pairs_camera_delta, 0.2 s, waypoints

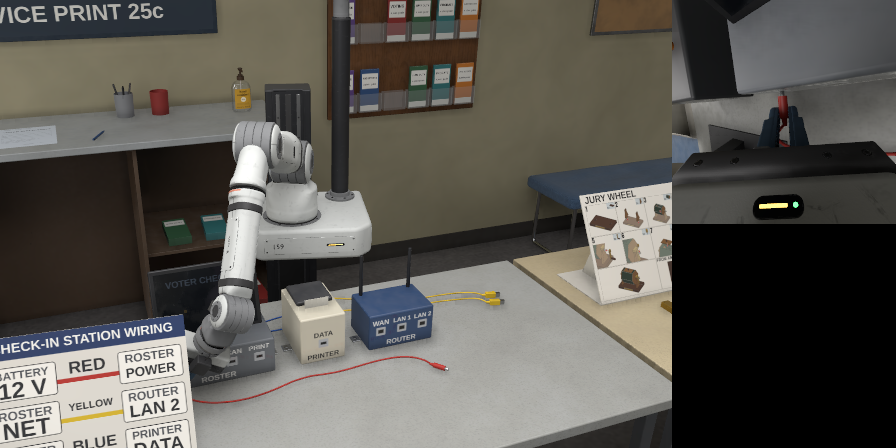R -330 325 1415, -57 67 47, 81 36 46, 11. Base. Camera 920, 1 -92 -40

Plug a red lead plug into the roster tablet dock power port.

position x=-4 y=-2 z=+9 rotation rx=+0.5 ry=+0.3 rz=+0.2 grip=-11 | base forward=+0 left=+0 turn_left=+0.0
